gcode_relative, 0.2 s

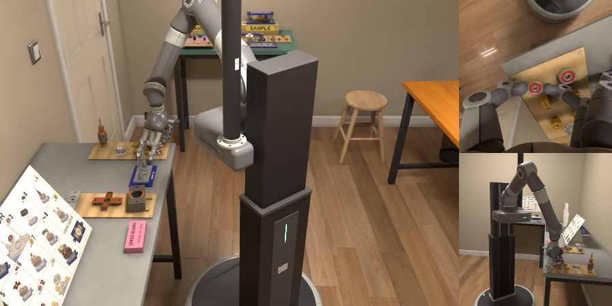R 532 115 831, 0 0 -100, -47 88 0, 28, tips 0 -27 158, 30 123 159, 0 24 160, -30 123 159. Base. Camera -1010 834 1863, 69 -49 -54, -58 -82 -1

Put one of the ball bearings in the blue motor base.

G91 G1 X-0.9 Y-0.1 Z5.5 A0.0 B0.0 C0.0 S18.6
M100 (thumb) 0.0 4.9 -0.2
M100 (middle) 0.0 -4.7 -0.4
